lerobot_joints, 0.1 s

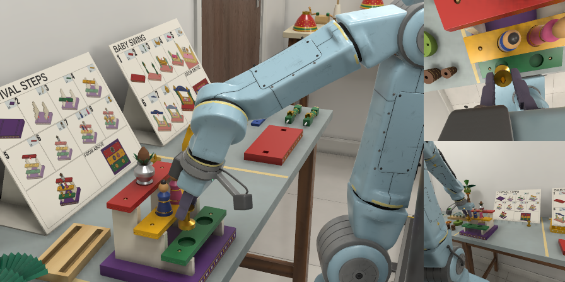R joints -19 -15 9 134 -24 50 22, 331 119 131, 35 -1 -94, -1 -100 0, 26. Torso joints 323. Camera -41 933 617, 34 -86 -37, -93 -37 0
{"j1.pos": -19.0, "j2.pos": -14.8, "j3.pos": 9.1, "j4.pos": 133.9, "j5.pos": -24.3, "j6.pos": 50.3, "j7.pos": 22.3, "grip.pos": 37, "t1.pos": 322.8}

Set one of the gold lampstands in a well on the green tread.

{"j1.pos": -18.7, "j2.pos": -14.0, "j3.pos": 9.6, "j4.pos": 135.7, "j5.pos": -24.1, "j6.pos": 47.4, "j7.pos": 24.1, "grip.pos": 0, "t1.pos": 322.9}
